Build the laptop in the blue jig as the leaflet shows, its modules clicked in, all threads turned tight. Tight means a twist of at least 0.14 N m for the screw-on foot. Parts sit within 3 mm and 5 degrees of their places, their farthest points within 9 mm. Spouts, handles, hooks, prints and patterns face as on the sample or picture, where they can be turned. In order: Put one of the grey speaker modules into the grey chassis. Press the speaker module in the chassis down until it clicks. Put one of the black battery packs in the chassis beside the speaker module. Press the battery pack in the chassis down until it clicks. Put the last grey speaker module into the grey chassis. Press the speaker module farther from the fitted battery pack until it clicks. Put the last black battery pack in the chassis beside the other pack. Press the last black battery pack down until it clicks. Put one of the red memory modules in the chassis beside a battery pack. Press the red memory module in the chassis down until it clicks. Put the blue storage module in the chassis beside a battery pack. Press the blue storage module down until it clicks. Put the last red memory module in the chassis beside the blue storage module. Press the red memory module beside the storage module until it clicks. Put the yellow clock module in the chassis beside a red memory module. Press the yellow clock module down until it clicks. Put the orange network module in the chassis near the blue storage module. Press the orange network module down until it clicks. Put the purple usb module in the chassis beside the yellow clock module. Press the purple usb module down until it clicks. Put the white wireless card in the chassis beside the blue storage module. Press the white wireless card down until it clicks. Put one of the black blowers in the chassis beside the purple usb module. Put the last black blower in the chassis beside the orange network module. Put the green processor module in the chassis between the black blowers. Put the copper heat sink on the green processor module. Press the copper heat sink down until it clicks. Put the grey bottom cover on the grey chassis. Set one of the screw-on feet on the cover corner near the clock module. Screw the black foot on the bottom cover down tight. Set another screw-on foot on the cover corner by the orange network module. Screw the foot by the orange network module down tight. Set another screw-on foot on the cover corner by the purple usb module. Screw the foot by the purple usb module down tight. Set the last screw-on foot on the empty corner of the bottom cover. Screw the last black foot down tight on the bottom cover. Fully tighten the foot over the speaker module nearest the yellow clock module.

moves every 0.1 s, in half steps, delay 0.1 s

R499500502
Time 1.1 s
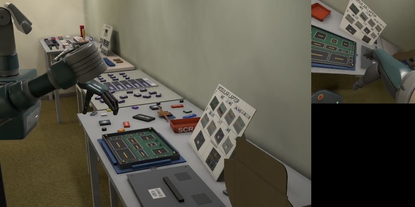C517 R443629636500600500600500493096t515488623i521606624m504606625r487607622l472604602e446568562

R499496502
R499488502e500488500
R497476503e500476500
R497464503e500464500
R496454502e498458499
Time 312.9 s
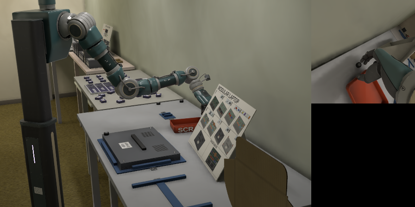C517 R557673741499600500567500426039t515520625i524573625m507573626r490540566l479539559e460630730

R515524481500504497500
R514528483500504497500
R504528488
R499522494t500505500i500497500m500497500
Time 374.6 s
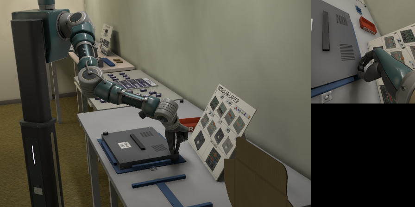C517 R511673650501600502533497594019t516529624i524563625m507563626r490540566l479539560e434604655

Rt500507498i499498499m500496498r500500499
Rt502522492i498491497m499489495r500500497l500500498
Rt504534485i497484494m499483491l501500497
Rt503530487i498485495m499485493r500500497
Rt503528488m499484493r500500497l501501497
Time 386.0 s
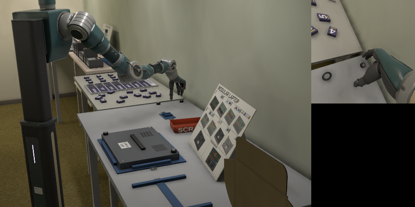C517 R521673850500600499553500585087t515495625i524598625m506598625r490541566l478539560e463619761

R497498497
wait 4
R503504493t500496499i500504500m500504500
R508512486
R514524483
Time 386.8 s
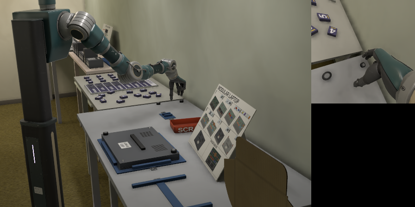C517 R522674849500600499553501585091t515494625i524600625m506600625r490541566l478539560e463619760

R513528484
R506528489
R499520494
R497512497
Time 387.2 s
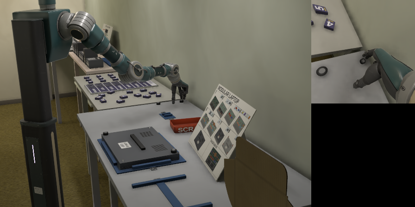C517 R525680846500600499553501585095t514492624i524602625m506602625r490541566l478539560e463618760

hold
hold
Rt501504500i500496500m500497500
Rt501510500i500491500m500492500
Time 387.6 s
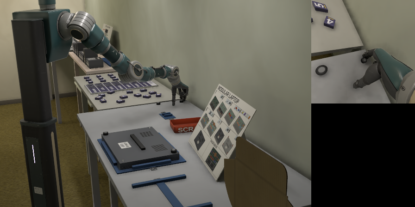C517 R525681846500600499553500585094t515492624i524601625m506601625r490541566l478539560e463618761

Rt500513500i500487500m500488500
Rt500513500i500488500m500488500
Rt500514500i500487500m500488500
Rt500514500i500488500m500488500
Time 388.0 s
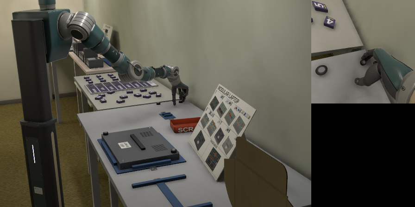C517 R525681846500600499553500585063t515508624i524585625m506587625r490541566l478539560e463618761

Rt500513500i500488500m500488500
Rt500511500i500489500m500488500
Rt500503500i499498500m500498500
Rt501517496i499491498m500492497r500500498l501501498
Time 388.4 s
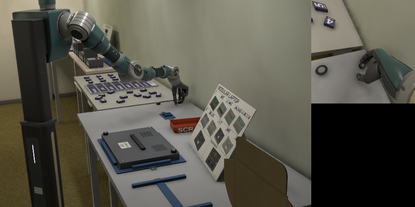C517 R525681846500600499553501585036t515521624i524572625m506574625r490541566l478539560e463618761

Rt500501500i500498500m500496500r500499500l501500500
Rt500506499i500496499m500495499
Rt502517495i499490498m500489497r500500498l500500499
Rt500501500i500499500m500499500r500501500l500501500
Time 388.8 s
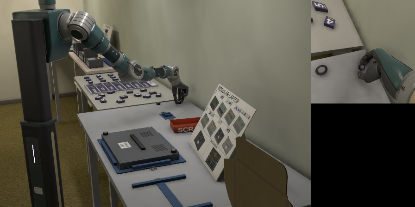C517 R525681846500600499553501585021t516531623i523567624m506568624r490540565l479539559e463618761

Rt499493502i500503502m500502502r500500501
Rt499488503i501506502m500505503r500500502l500500501
Rm500503501
Rt500497501i500501500m500501500
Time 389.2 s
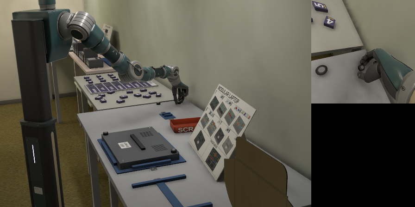C517 R525681846500600499553501585032t515523625i524570626m506570626r490540566l479539559e463618761

Rt500501500
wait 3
Rt500504500i500496500m500497500
R496500499t500506500i500494500m500494500
Rt500506500i500493500
Rt500506500i500493500m500494500
Rt500505500i500493500m500494500
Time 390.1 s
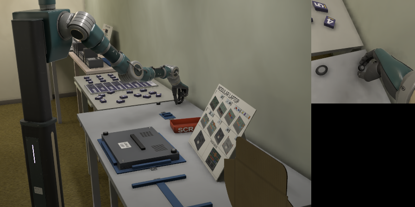C517 R524681846500600500553500585020t515529625i524564626m506565626r490540566l478539559e463618761

Rt500501499i500493499m500499499
Rt500505499i500497499m500498499
Rt501510497i499497498m500497498r500500498l501500499
Rt501512497m500496499r500500497l501500497
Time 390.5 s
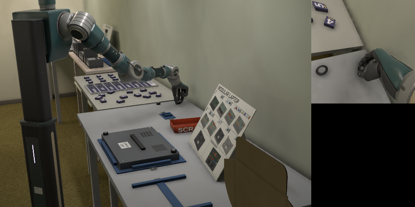C517 R524681846500600499553500585018t515529625i524560626m506563625r490540566l478539559e463618761

R498492499t501509498
R498480499r500500497
R500458497r500500497l500500498
R498432493l500500498
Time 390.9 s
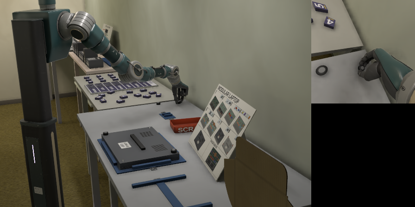C517 R525679846500600499553501585017t515531625i524562625m507563626r490540563l479539556e464619760

R496424473r500500497l500500498
R490438436l500501498
R488460403t501509497i499495499r500501497l501501498
R486478386t501510497m499495498l501501498
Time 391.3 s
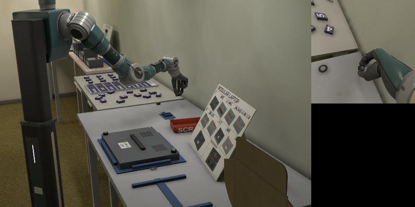C517 R523666838500600499553500585017t515531625i524562625m507563626r490540560l479540554e464624747

R486488383t501511497l500501498
R485496385i499494498r500501498
R484496387499496502500
R485498385499492502500r499501499l500501499e485508398
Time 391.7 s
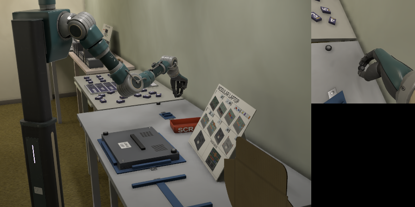C517 R521664816500600500552500585016t515531624i523562626m506563626r490541557l478541552e463629725

R485496385500490500500
R485496385500488500500
R486496386500488500500r500502499
R486496386499488502500
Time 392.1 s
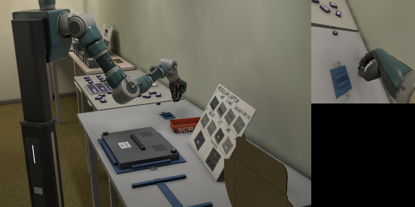C517 R518663793500600500545500589016t515531624i523561626m506563625r490542556l478542551e459628703

R484498387499488502500
R485496388500486500500
R486496396500488500500e466478424
R488496410500490500500
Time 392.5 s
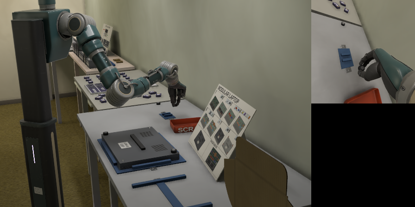C517 R516663771500600500537500593016t515531624i523561626m506563625r490543556l478542551e453623685

R489498434
R491498457
R495498478
R498500490
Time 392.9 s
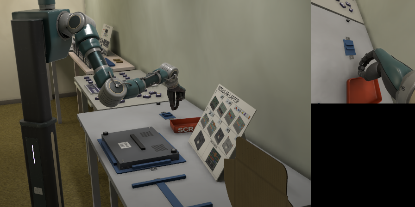C517 R514662758500600500534500594016t515531624i523561626m506563625r490543556l478542551e449621678

hold
hold
hold
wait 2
R497500503
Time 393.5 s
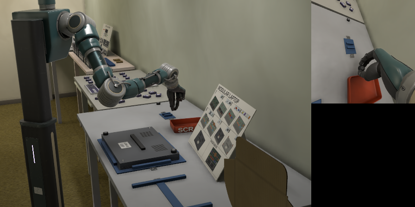C517 R514662758500600500534500594016t515531624i523561626m506563625r490543556l478542551e449621678

R497500503500498500500
hold
hold
B500500499
B499505491
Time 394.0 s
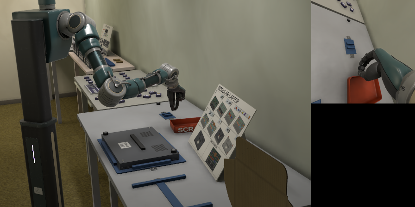C517 R514663758500600500533500594016t515531624i523561626m506563625r490543556l478542551e449621678

B499514475
B498524456
B498533441
B497538432
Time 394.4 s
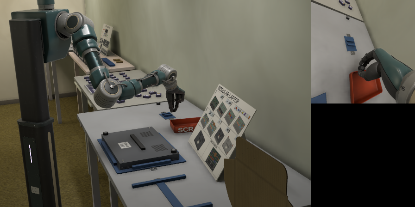C517 R510663749499600500541501591016t515531624i523561626m506563625r490543556l478542551e436621673

B498540429
B498539431
B498534438
B498527451
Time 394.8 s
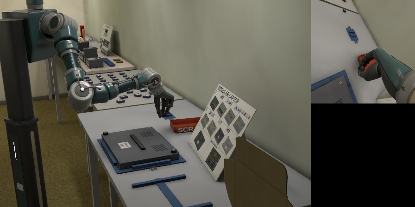C517 R497662728500600500558500582016t515531624i523561626m506563625r490543556l478542551e410621668

B499517467
hold
hold
hold
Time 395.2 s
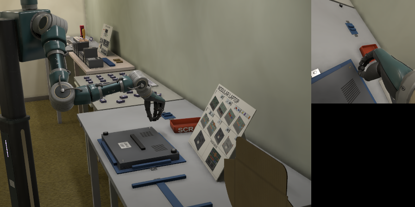C517 R490662720500600500564500577016t515531624i523561626m506563625r490543556l478542551e402621668

hold
hold
Rt500510497
hold
